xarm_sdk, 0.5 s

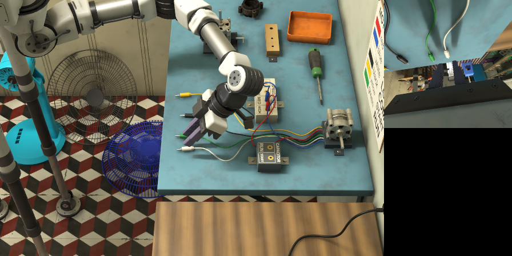R 629 -221 49, -61 -5 -79, 8 -100 0, 22. Camera 684 -1260 1238, -3 67 -74, 100 0 -4
arm.set_servo_cartesian([628.6, -221.2, 48.6, -179.7, 37.8, 5.0])
arm.set_gripper_position(173)

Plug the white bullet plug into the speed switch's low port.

arm.set_servo_cartesian([628.5, -221.4, 44.2, -179.6, 40.0, 5.3])
